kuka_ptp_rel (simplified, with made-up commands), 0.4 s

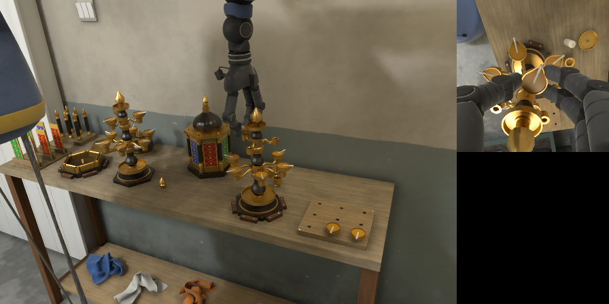R joints 90 36 -110 111 -73 -7 163, 673 -162 244, 0 -2 -100, 100 1 0, 25, tips 0 -25 176, 15 22 177, -15 23 178. Torso joints 910. Camera -69 -799 643, 65 62 -44, 67 -74 -6

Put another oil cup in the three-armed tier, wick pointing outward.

GRIP(26.2)
SET_thumb({thumb_x 0.0, thumb_y -13.4, thumb_z 4.2})
SET_index({index_x 0.0, index_y 10.7, index_z 3.0})
SET_middle({middle_x 0.0, middle_y 11.2, middle_z 3.1})
